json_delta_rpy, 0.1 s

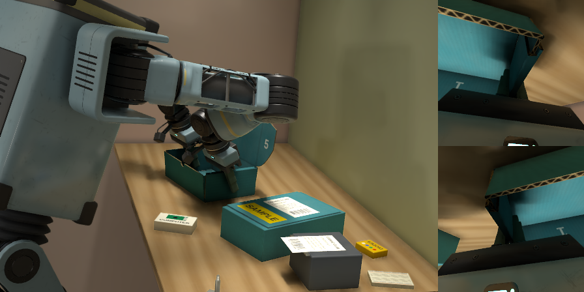R 495 -80 835, 41 -7 -91, 17 99 0, 8. L 541 146 833, 38 -6 -92, 17 98 1, 8. Base. Camera -708 -1408 1444, 63 73 -27, 77 -64 7

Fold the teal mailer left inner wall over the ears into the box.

{"right": {"position": {"x": 1.0, "y": 0.8, "z": -6.0}, "rotation": {"roll": -0.1, "pitch": -0.5, "yaw": 0.5}}, "left": {"position": {"x": 0.0, "y": 0.0, "z": -4.9}}}
